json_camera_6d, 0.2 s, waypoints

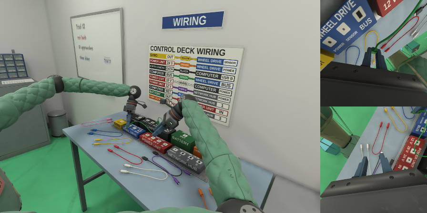R -21 124 824, -70 65 30, 8 -34 94, 35. L -204 112 1079, -18 98 -9, 5 -8 -100, 14. Base. Camera 587, 4 -94 -34
{"right": {"position": [-0.021, 0.124, 0.824], "rotation": [-0.714, -0.677, -0.179, 0.084, -0.337, 0.938], "gripper": 0.035}, "left": {"position": [-0.204, 0.112, 1.079], "rotation": [0.982, 0.184, 0.035, 0.050, -0.078, -0.996], "gripper": 0.014}, "base": [0.000, 0.000, 0.000]}

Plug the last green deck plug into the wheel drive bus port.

{"right": {"position": [-0.021, 0.124, 0.824], "rotation": [-0.712, -0.678, -0.184, 0.080, -0.339, 0.938], "gripper": 0.035}, "left": {"position": [-0.182, 0.102, 1.091], "rotation": [0.951, -0.126, -0.281, -0.294, -0.101, -0.950], "gripper": 0.000}, "base": [0.000, 0.000, 0.000]}
